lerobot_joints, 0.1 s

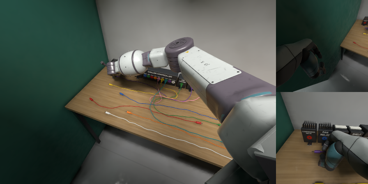R joints 103 27 -112 68 -137 61 -42, 962 -218 28, 38 19 -90, 44 -90 0, 6, tips 24 39 133, 26 77 135, 9 54 93. L joints 114 87 -68 124 88 -87 51, 538 417 440, -14 -17 -98, -97 -19 17, 6, tips 24 -39 133, 26 -78 135, 9 -54 93. Torso joints 491. Base. Head -27 47. Camera 180 -36 656, 61 -31 -73, -45 -89 0
{"right_j1.pos": 102.8, "right_j2.pos": 27.2, "right_j3.pos": -111.7, "right_j4.pos": 67.9, "right_j5.pos": -137.2, "right_j6.pos": 61.5, "right_j7.pos": -41.8, "right_grip.pos": 5, "right_thumb_x.pos": 23.8, "right_thumb_y.pos": 38.9, "right_thumb_z.pos": 133.2, "right_index_x.pos": 26.3, "right_index_y.pos": 77.4, "right_index_z.pos": 135.5, "right_middle_x.pos": 8.9, "right_middle_y.pos": 53.9, "right_middle_z.pos": 92.5, "left_j1.pos": 114.5, "left_j2.pos": 87.1, "left_j3.pos": -68.3, "left_j4.pos": 124.0, "left_j5.pos": 87.9, "left_j6.pos": -87.1, "left_j7.pos": 51.2, "left_grip.pos": 5, "left_thumb_x.pos": 24.0, "left_thumb_y.pos": -39.2, "left_thumb_z.pos": 133.4, "left_index_x.pos": 26.2, "left_index_y.pos": -77.7, "left_index_z.pos": 135.3, "left_middle_x.pos": 8.7, "left_middle_y.pos": -54.0, "left_middle_z.pos": 92.6, "t1.pos": 490.8, "forward.pos": 0.0, "left.pos": 0.0, "turn_left.pos": 0.0, "pan.pos": -27.0, "tilt.pos": 47.0}

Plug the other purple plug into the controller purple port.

{"right_j1.pos": 102.3, "right_j2.pos": 26.3, "right_j3.pos": -111.5, "right_j4.pos": 66.1, "right_j5.pos": -136.8, "right_j6.pos": 61.8, "right_j7.pos": -41.5, "right_grip.pos": 6, "right_thumb_x.pos": 23.9, "right_thumb_y.pos": 37.9, "right_thumb_z.pos": 133.2, "right_index_x.pos": 25.8, "right_index_y.pos": 78.4, "right_index_z.pos": 135.4, "right_middle_x.pos": 8.9, "right_middle_y.pos": 54.4, "right_middle_z.pos": 92.2, "left_j1.pos": 114.4, "left_j2.pos": 87.0, "left_j3.pos": -68.4, "left_j4.pos": 123.9, "left_j5.pos": 87.9, "left_j6.pos": -87.1, "left_j7.pos": 51.1, "left_grip.pos": 5, "left_thumb_x.pos": 24.2, "left_thumb_y.pos": -38.9, "left_thumb_z.pos": 133.6, "left_index_x.pos": 25.9, "left_index_y.pos": -77.0, "left_index_z.pos": 135.7, "left_middle_x.pos": 8.7, "left_middle_y.pos": -54.1, "left_middle_z.pos": 92.7, "t1.pos": 490.8, "forward.pos": -0.1, "left.pos": 0.0, "turn_left.pos": 0.0, "pan.pos": -26.9, "tilt.pos": 47.0}
